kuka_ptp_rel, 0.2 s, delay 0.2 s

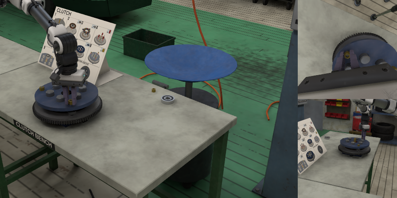R joints -55 108 106 139 -90 -66 50, 548 -58 109, 0 0 -100, -74 67 0, 16. Torso joints 636. Base. Camera 39 -1266 820, 51 71 -48, 82 -57 1

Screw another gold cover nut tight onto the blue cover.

PTP_REL {A1 0.23, A2 0.07, A3 0.16, A4 -0.22, A5 -0.02, A6 0.13, A7 23.30}
GRIP(9.2)
